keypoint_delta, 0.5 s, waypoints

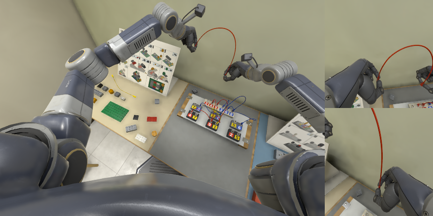R 326 441 443, -42 89 21, 34 -6 94, 1, tips 18 34 107, 19 55 108, 6 45 63, -10 43 56, -22 42 51. L 162 340 524, 52 85 -11, -30 5 -95, 0, tips 17 -35 106, 19 -55 108, 7 -45 63, -10 -43 56, -22 -42 51. Base. Camera 670, 0 87 49, 100 0 0

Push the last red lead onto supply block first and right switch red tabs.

R498500501502499505499500496t500504498i501495497m500499501r500500500l500500500 L498501502499499495501499504t501494497i502508495m500500501r500501500l500500500 B477491456
